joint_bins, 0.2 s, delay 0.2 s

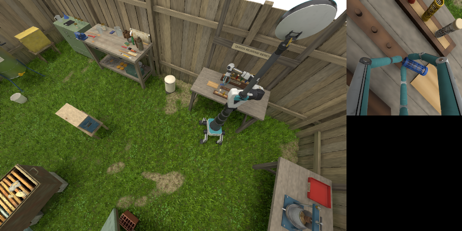R joints 70 19 -79 74 92 -101 -29, 545 -65 878, -42 4 -91, 11 99 0, 20, tips 0 -13 197, 17 7 198, -17 7 199. Torso joints 427. Base. Camera -856 708 2446, 45 2 -89, 5 -100 0

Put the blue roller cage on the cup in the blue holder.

128 129 128 128 128 128 127 7 128 128 128 128 128 128 128 128 128 128 106 116 120
